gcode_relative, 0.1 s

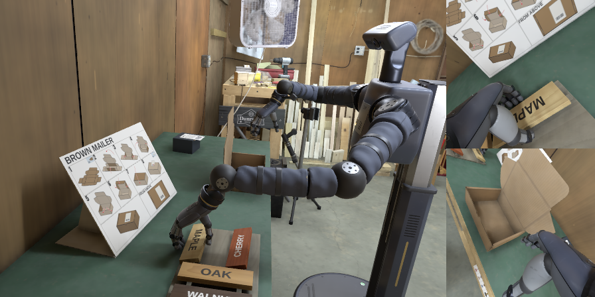R 480 -208 174, -8 -6 -99, 82 56 -10, 96, tips 15 -12 123, 21 106 124, 4 106 125, -13 107 121, -28 104 102. L 618 518 26, -16 -1 -99, -99 -6 16, 61, tips 16 -8 125, 21 -84 125, 4 -85 125, -12 -86 122, -27 -86 110. Base. Camera 417 1315 579, 16 -94 -31, -98 -19 6

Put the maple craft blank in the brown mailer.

T2 G91 G1 X0.0 Y0.0 Z0.0 A0.0 B0.0 C0.0 S54.2
T2 M100 (thumb) -0.9 -2.3 0.0
T2 M100 (index) 0.0 3.6 0.0
T2 M100 (middle) 0.0 3.6 0.0
T2 M100 (ring) 0.0 3.9 0.0
T2 M100 (little) 0.2 2.4 0.0
